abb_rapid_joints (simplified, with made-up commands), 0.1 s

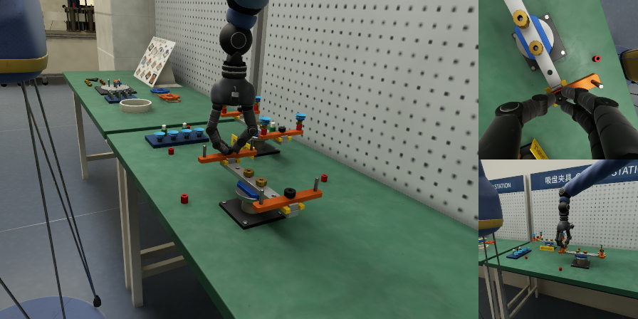R joints 95 52 -116 127 -70 -11 10, 564 -284 129, 1 0 -100, -88 47 -1, 8, tips 0 -16 175, 15 15 177, -15 15 178. Torso joints 836. Base. Camera 152 -1046 446, 46 80 -38, 88 -48 6
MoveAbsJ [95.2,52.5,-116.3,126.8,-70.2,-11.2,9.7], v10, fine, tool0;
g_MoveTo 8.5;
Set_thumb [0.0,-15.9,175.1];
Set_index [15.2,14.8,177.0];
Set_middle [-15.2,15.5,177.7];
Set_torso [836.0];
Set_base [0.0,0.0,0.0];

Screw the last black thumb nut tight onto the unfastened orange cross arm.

MoveAbsJ [95.6,52.5,-116.2,127.0,-70.5,-10.7,21.5], v20, fine, tool0;
g_MoveTo 0.0;
Set_thumb [0.0,22.6,150.1];
Set_index [15.2,-16.2,160.4];
Set_middle [-15.2,-18.5,159.8];
Set_torso [832.4];
